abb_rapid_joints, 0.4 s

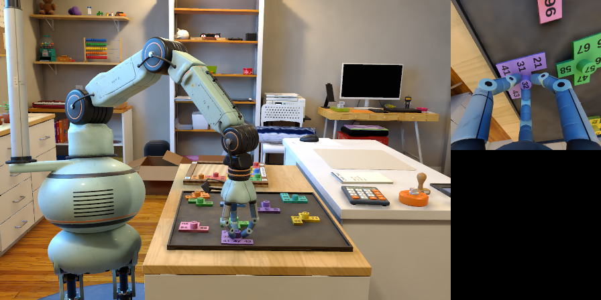R joints 143 66 75 8 48 -86, -533 -364 750, 0 0 -100, 45 -89 0, 18, tips 0 -18 147, 14 9 147, -15 8 147. Torso joints 191. Base. Camera -1521 -6 1197, 93 -30 -21, -30 -95 2
MoveAbsJ [142.8,65.6,75.4,8.4,48.1,-86.0], vmax, fine, tool0;
g_MoveTo 18.3;
Set_thumb [0.0,-17.5,146.9];
Set_index [14.3,8.9,146.9];
Set_middle [-14.8,8.4,146.6];
Set_torso [190.5];
Set_base [0.0,0.0,0.0];

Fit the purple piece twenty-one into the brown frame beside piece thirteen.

MoveAbsJ [143.1,63.0,75.6,8.1,50.4,-85.8], vmax, fine, tool0;
g_MoveTo 2.4;
Set_thumb [0.0,-12.0,144.4];
Set_index [8.0,4.9,143.5];
Set_middle [-10.3,5.8,144.3];
